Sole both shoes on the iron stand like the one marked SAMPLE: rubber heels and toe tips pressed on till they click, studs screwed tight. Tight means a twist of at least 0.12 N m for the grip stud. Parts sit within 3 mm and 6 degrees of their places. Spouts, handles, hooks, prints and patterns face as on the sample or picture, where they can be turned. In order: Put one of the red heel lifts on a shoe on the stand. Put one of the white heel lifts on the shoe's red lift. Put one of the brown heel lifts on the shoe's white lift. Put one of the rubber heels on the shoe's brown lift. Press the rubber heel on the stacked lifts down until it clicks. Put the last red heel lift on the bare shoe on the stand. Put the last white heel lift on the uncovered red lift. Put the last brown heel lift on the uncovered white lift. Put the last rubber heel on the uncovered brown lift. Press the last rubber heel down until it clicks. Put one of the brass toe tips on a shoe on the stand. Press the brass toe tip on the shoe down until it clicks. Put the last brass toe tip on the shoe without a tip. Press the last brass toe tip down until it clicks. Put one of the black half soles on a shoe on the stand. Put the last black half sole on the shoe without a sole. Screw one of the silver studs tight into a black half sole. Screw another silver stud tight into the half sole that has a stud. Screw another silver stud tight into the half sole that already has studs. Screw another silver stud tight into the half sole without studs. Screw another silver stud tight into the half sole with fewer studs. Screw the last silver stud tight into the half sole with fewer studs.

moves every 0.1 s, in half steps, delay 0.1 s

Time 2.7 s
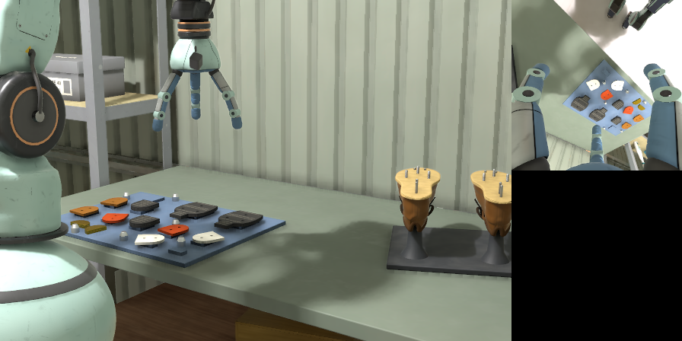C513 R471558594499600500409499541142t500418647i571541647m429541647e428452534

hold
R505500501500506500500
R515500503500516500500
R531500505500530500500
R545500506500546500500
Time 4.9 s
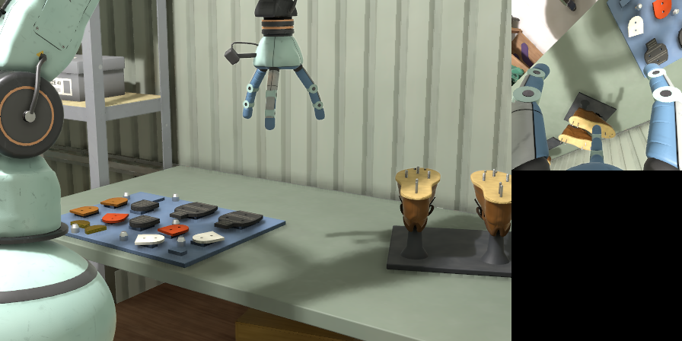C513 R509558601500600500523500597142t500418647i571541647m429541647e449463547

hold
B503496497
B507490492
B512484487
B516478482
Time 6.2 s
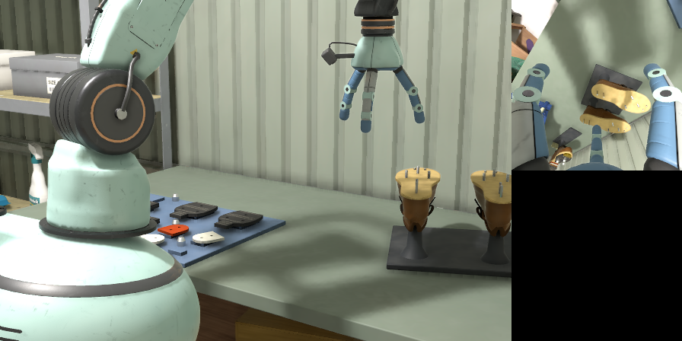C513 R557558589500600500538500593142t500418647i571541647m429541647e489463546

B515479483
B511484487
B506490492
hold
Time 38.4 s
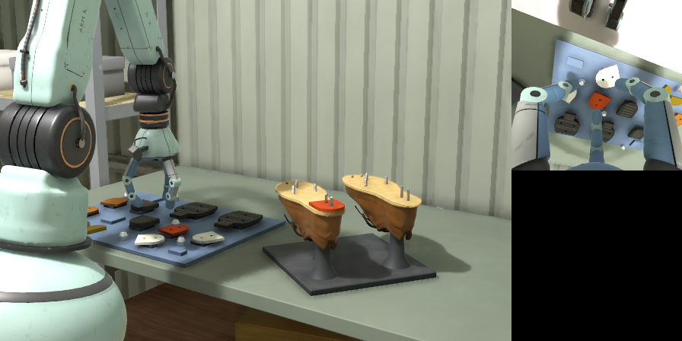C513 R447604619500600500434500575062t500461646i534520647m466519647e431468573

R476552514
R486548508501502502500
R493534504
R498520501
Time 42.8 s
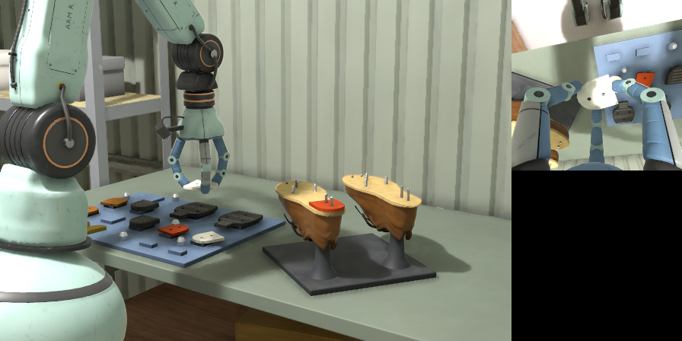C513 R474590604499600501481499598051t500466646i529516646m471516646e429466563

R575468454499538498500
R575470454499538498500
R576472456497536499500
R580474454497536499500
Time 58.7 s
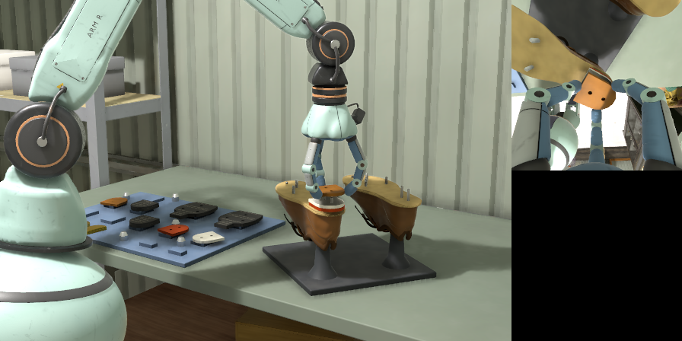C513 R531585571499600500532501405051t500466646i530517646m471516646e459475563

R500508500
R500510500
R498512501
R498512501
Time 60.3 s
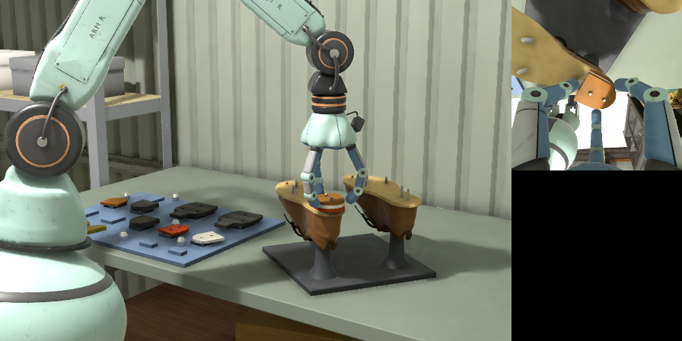C513 R530589571500600500532501405061t500461646i534519646m466519646e460476564

R500498500t500499500
R498484501
R494470506
R485462518500498500500
R474460531500496500500
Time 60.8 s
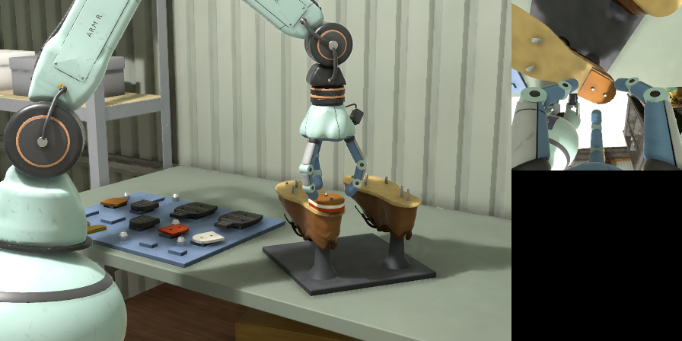C513 R529584573500600501533501405062t500461646i534519646m466519646e458475564

R460466544500494500500
R450476557500490500500
R441486566500486500500
R435494575501484502500
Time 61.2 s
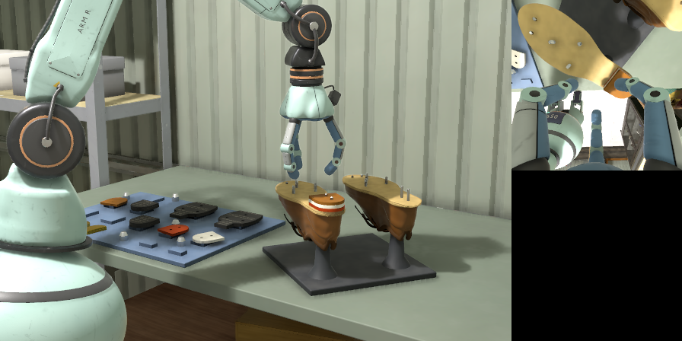C513 R520578583500600500539500408062t500461646i534519646m466519646e449471565

R429498580501482502500
R430502582501480502500
R430506582501478502500
R429508580501478502500
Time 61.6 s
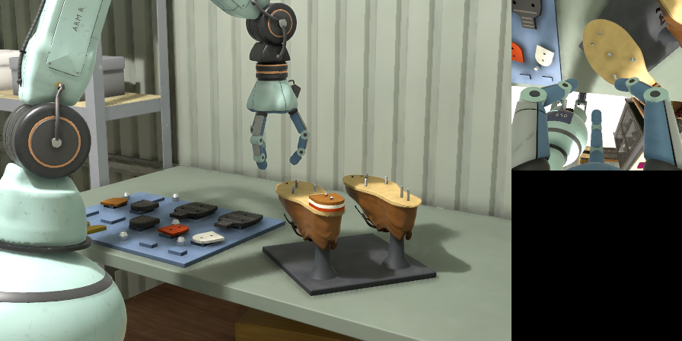C513 R505578601500600500552500414062t500461646i534519646m466519646e441469567

R430512579501476502500
R429514580503474501500
R430516582503474501500
R430516582501474502500
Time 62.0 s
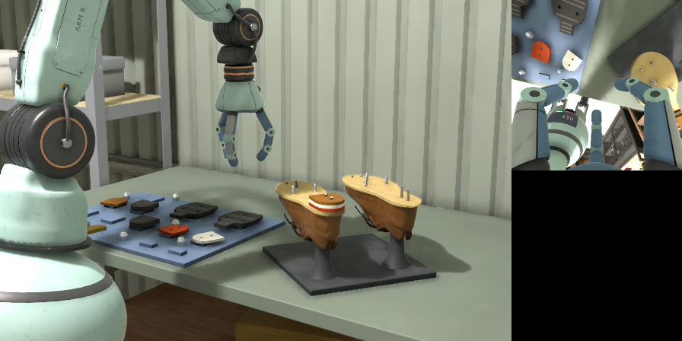C513 R489580618500600500567500426062t500461646i534519646m466519646e437469569

R430518582501474502500
R430518582503472501500
R430518579503472501500
R429520580501474502500
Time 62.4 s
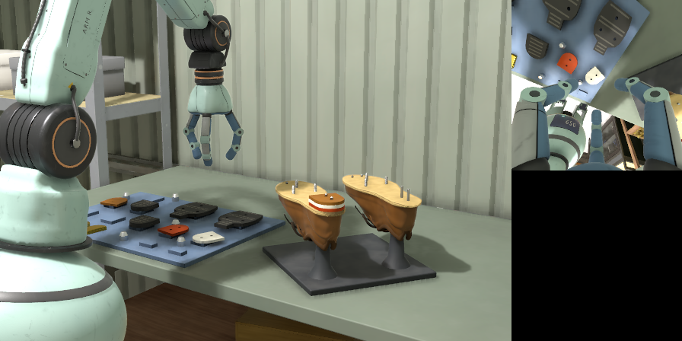C513 R473584636500600500581500441062t500461646i534519646m466519646e436470575

R430520579501474502500
R430520582501474502500
R429518580501474502500
R430518579503476501500
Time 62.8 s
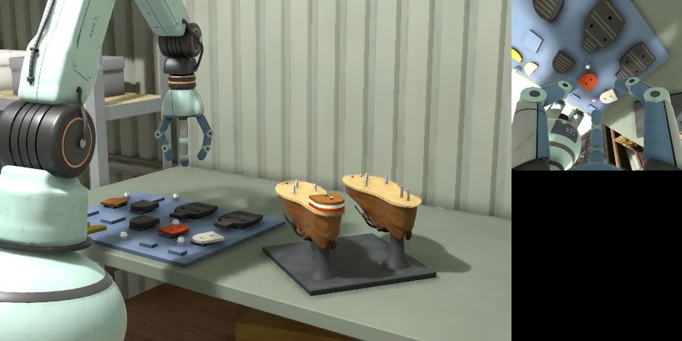C513 R458588654500600499591500458062t500461646i534519646m466519646e436474586

R434518577503478501500
R435520575501480502500
R439524567501482502500
R447530560502484499500
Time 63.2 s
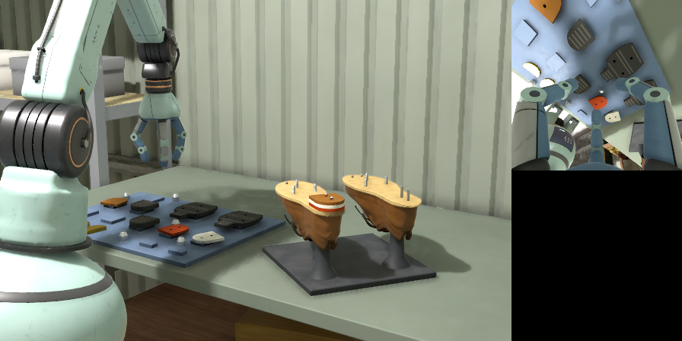C513 R443592671500600500597500474062t500461646i534519646m466519646e433481598

R456538551502486499500
R460544544501488502500
R468552537501490502500
R477558527503492501500
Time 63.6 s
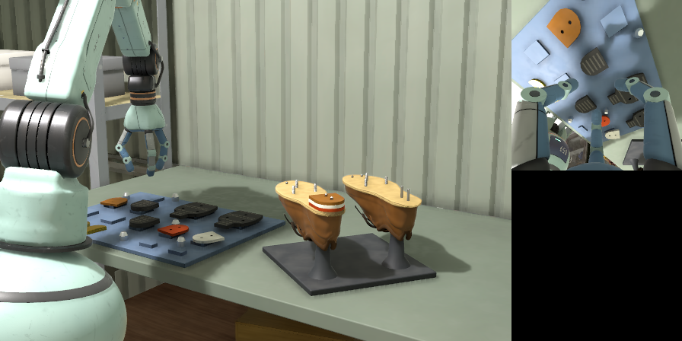C513 R433601682500600500599500484062t500461646i534519646m466519646e430489609

R483560519503494501500
R492554509500496500500
R498538504500498500500
R498522501
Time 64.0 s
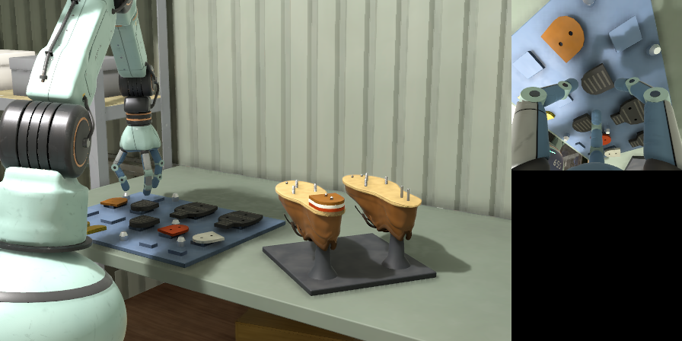C513 R430614685500600500599500488062t500461646i534519646m466519646e428497617

hold
hold
R502500499
hold
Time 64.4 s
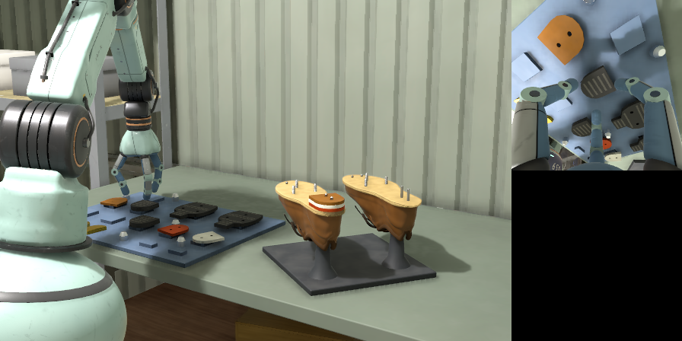C513 R430615685500600500599500488062t500461646i534519646m466519646e428498618

hold
hold
R498510501
R498522501
R499530503
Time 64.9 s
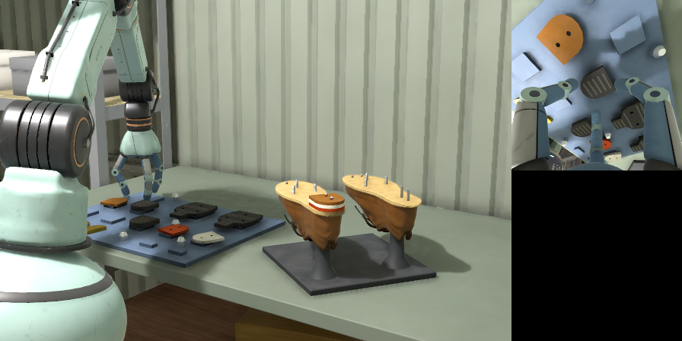C513 R430616685500600500599501488062t500461646i534519646m466519646e429498618

R499530503
R498524501
R500514500
hold
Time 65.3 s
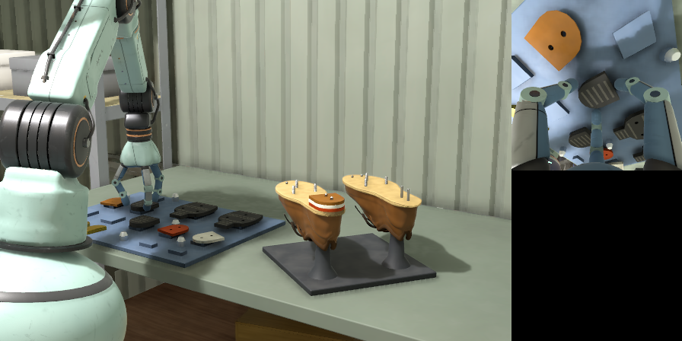C513 R430622686500600500599500488062t500461646i534519646m466519646e429502621

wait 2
Rt500504500i496498500m504498500
hold
Rt500504500i496498500m504498500
Rt500504500i496498500m504498500
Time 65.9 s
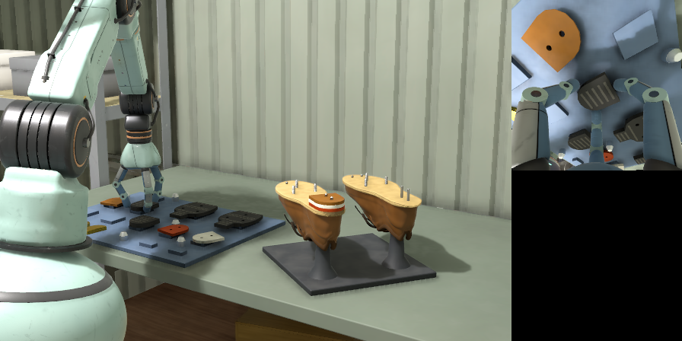C513 R430623686500600500599500488057t500463646i531518646m469518646e429502621

Rt500504500i500501500m500501500
Rt500502500i497498499m503498499
Rt500505499i492495498m508495498
Rt500508498i487492496m514492496
R500494500t500509497i487492496m513492496
R500484500
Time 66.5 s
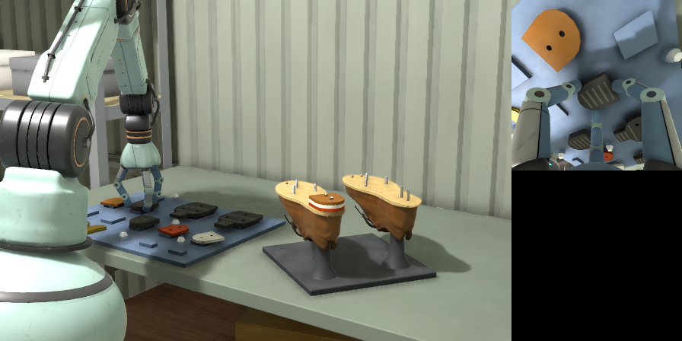C513 R430623686500600500599500488052t500466647i529516646m471517646e429502621

R502470496i488494496
R505452493
R513442486500496500500
R520440479500494500500
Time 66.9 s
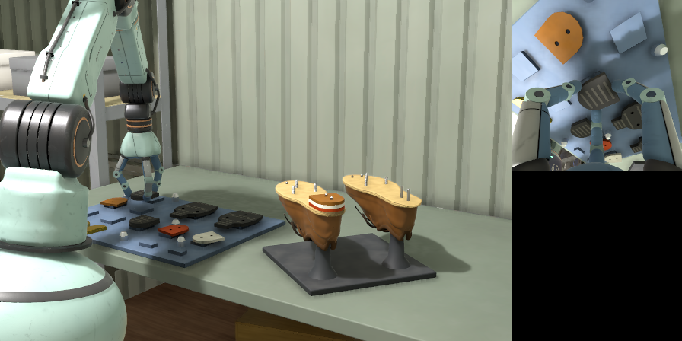C513 R431615684500600500599500489051t500466646i529517646m471517646e429498618

R527442471500492500500
R532450463500492500500
R540456456499490498500
R545464451497488499500
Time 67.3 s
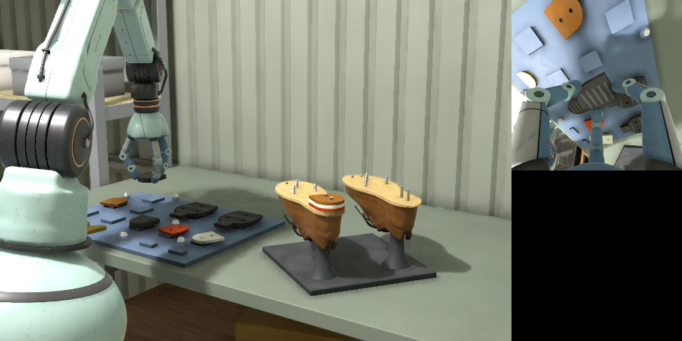C513 R437603677500600501600501495051t500466646i529517646m471516646e431489609

R554468441498486501500
R561472433500484500500
R564474426499482498500
R565474425497482499500
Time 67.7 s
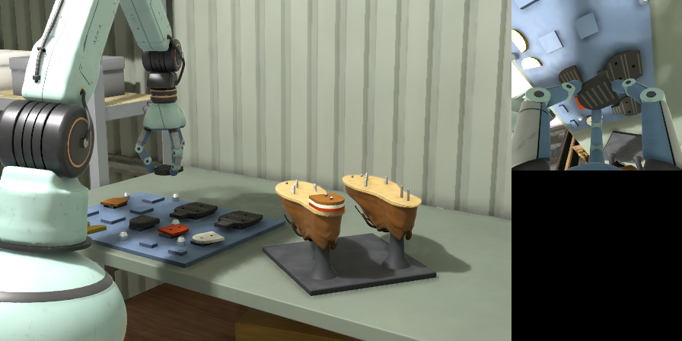C513 R449596664499600501600501506051t500466646i529517646m471516646e434481598

R569474423497480499500
R569476423499478498500
R569476423499478498500
R569474423497478499500
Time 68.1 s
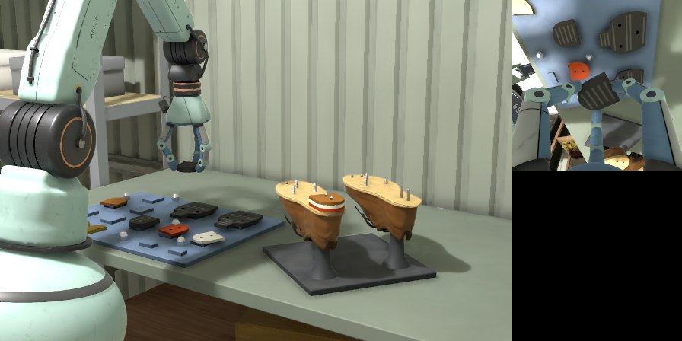C513 R464590647500600501598500522051t500466646i529517646m471516646e437474585

R569474423497478499500
R571476422499476498500
R569476423499476498500
R569474423497478499500
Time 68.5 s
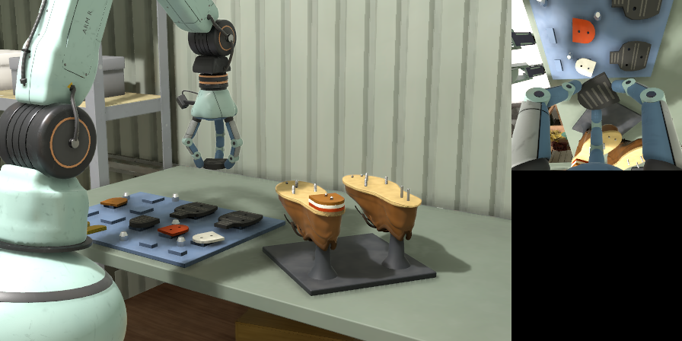C513 R479585630500600501592500539051t500466646i529517646m471516646e437470575

R570476421497478499500
R569480423497478499500
R571482422497478499500
R571484422499478498500
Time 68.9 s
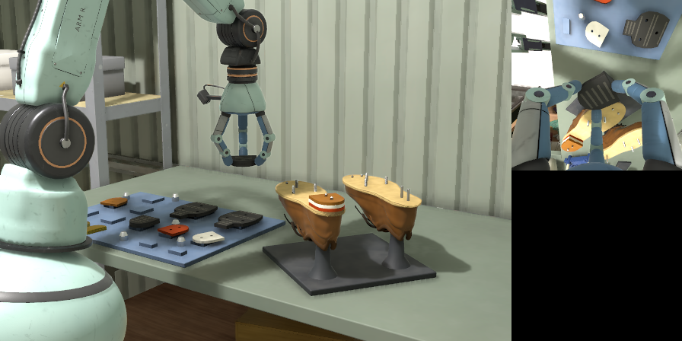C513 R494580612499600501584500554051t500466646i529517646m471516646e437469569

R572488421499480498500
R571492420497480499500
R571496422497482499500
R572498421497484499500
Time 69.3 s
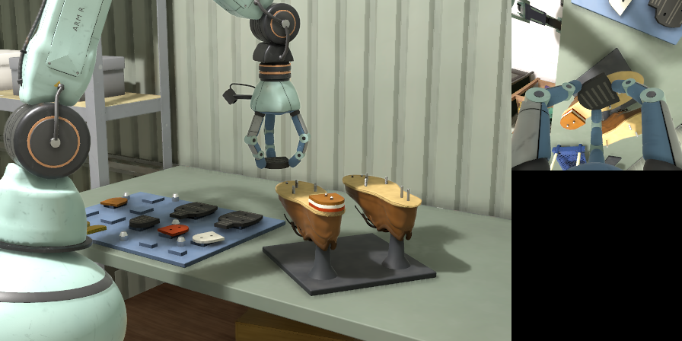C513 R510578595499600501575500567051t500466646i529517646m471516646e441469566

R571502422497486499500
R569506423499486498500
R561512433499490498500
R548518447497494499500
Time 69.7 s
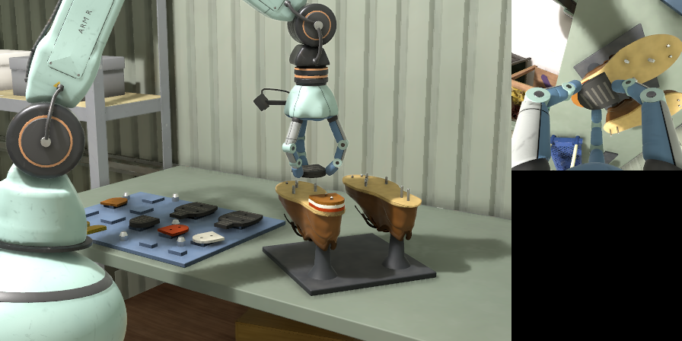C513 R525578578499600501567500574051t500466646i529517646m471516646e450472564

R533520465
R514518485
R504510495
hold
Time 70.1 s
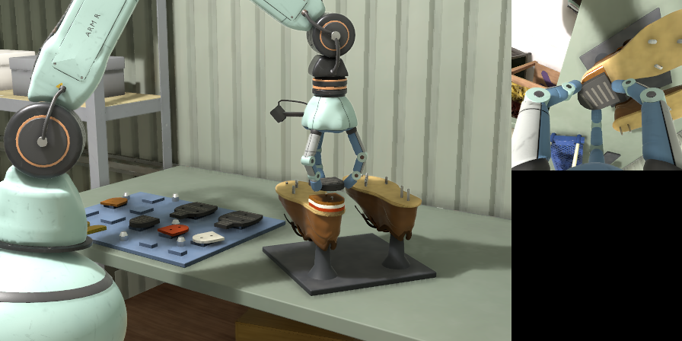C513 R530582572499600500566500576051t500466646i529517646m471516646e457474563

hold
hold
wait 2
R500508500502500499500
R500514500
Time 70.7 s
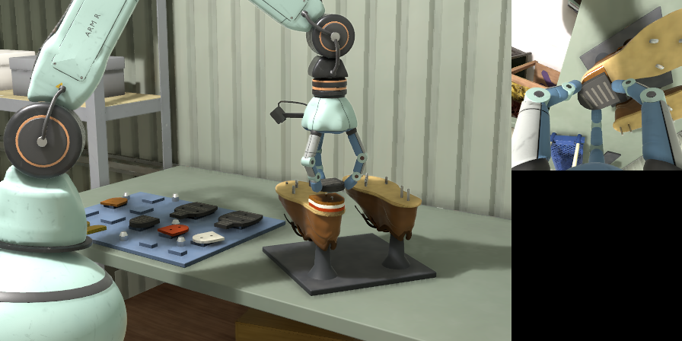C513 R531582572500600500566500575051t500466646i529517646m471516646e457475563

R500510500
R501508502501500502500m512494496
R500508500
R500508500
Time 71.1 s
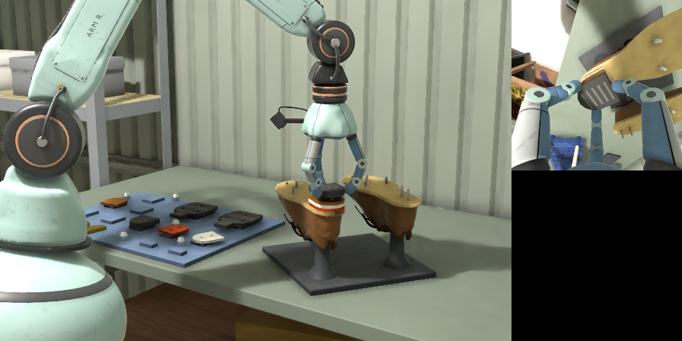C513 R531585572499600501566500575051t500466646i529517646m471517646e458475563

R500506500
R500506500
hold
hold
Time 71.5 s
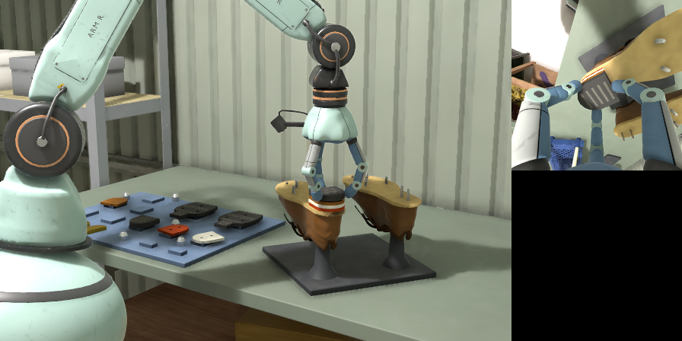C513 R531586572499600501566500575051t500466646i529517646m471517646e459476563

hold
Rt500504499i494497498m506497498
Rt500500499i499500500m501500500
Rt500498500i502501500m498501500
Rt500496500i503502500m497502500
Ri503502500m497502500
hold
Ri502501500m498501500
hold
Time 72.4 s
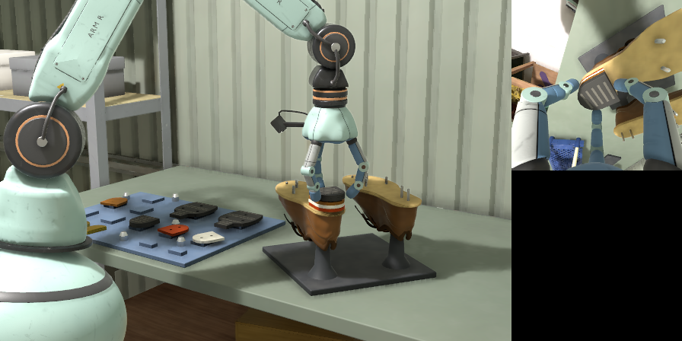C513 R531586572499600501566500575061t500462646i533519646m467519647e459476563

R500494500t500499500
R500486500
R502482503
R508484509
R515488519
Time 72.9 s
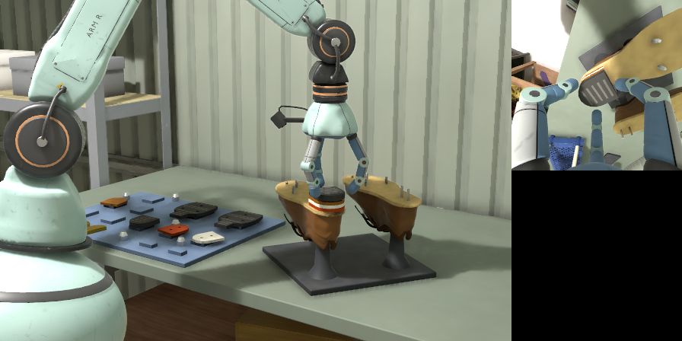C513 R531584572499600501566499575062t500461646i534519646m466520647e458475563

R526496529
R526500529
R519500521
R511500515
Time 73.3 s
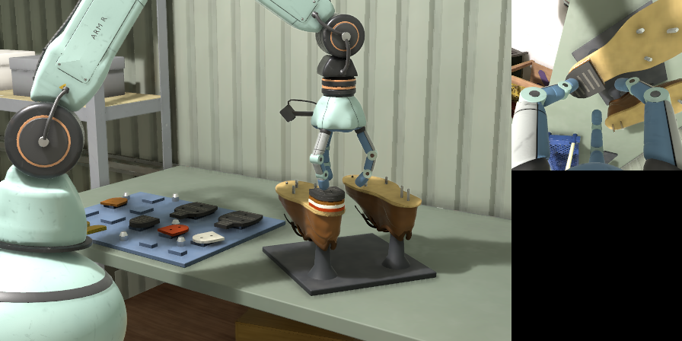C513 R535582577499600501566500575062t500461646i534519646m466520647e461477565

hold
hold
hold
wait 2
R502504499
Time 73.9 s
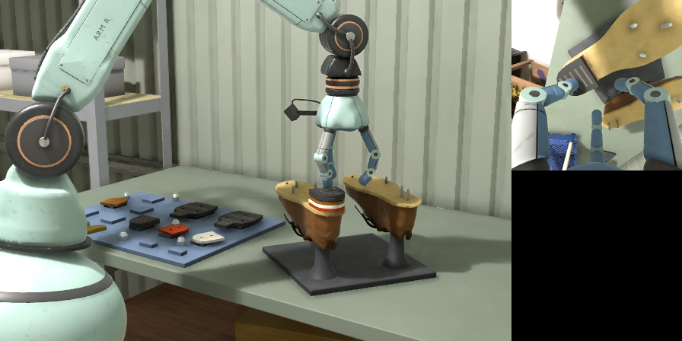C513 R537582579499600501566500575062t500461646i534519646m466520647e462478566

R502510499
R500516500
R498520501
R498524501t500500501
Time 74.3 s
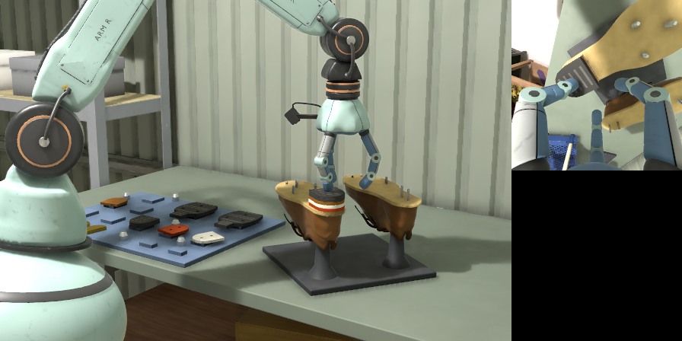C513 R537584579499600501566500575062t500461646i534519646m466520647e463478566

R501532502
R502534503t500498503
R502538503t500497503
Rt500497504
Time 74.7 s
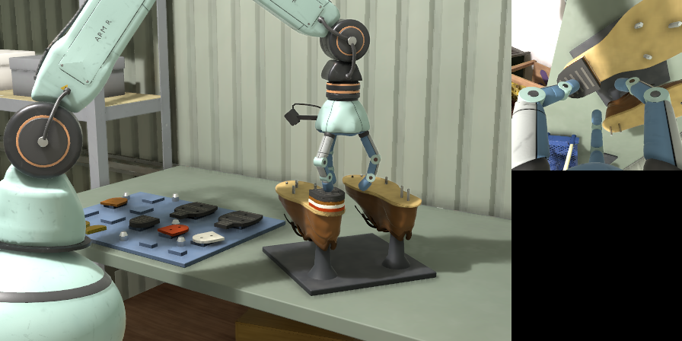C513 R537585578498600498566503575061t500463644i534519646m466520647e464479566

Rt500496504
R502528503
R502518503t500495504
R502508503t500494504
